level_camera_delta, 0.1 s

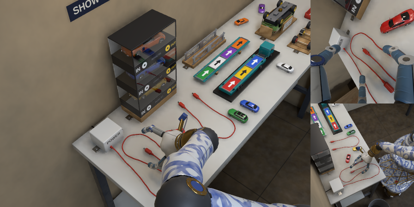R -44 882 625, -54 71 45, 54 71 -46, 110, tips 0 -65 147, 54 31 147, -54 31 147. Base. Camera 955, -4 73 68, 100 6 0

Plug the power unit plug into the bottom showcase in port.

R498510502500500500485t500506500i491495500m509494500 B500500500
